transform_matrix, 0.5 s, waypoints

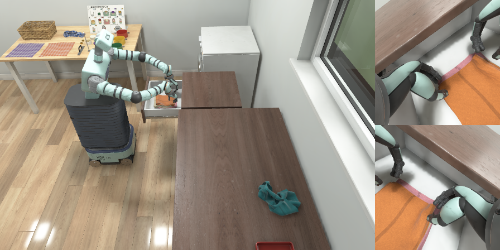R 655 -74 724, -32 28 -91, 94 -4 -34, 26, tips 13 20 104, 18 59 105, 3 59 105. L 661 59 724, -34 -24 -91, -94 5 34, 27, tips 13 -20 104, 18 -59 105, 4 -59 105. Base. Camera 757 -1878 2169, 1 72 -70, 100 -4 -3
right matrix: 0.131 0.939 -0.319 0.655 0.961 -0.041 0.275 -0.074 0.245 -0.342 -0.907 0.724; gripper: 0.026; thumb: 0.013 0.020 0.104; index: 0.018 0.059 0.105; middle: 0.003 0.059 0.105
left matrix: 0.035 -0.940 -0.339 0.661 -0.970 0.049 -0.236 0.059 0.239 0.337 -0.911 0.724; gripper: 0.027; thumb: 0.013 -0.020 0.104; index: 0.018 -0.059 0.105; middle: 0.004 -0.059 0.105
base: 0.000 0.000 0.000

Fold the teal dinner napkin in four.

right matrix: 0.049 0.998 -0.027 0.620 0.973 -0.041 0.227 -0.088 0.226 -0.037 -0.973 0.831; thumb: 0.013 0.019 0.104; middle: 0.003 0.059 0.106
left matrix: -0.029 -0.999 -0.041 0.625 -0.977 0.037 -0.211 0.076 0.212 0.034 -0.977 0.831; index: 0.017 -0.059 0.105
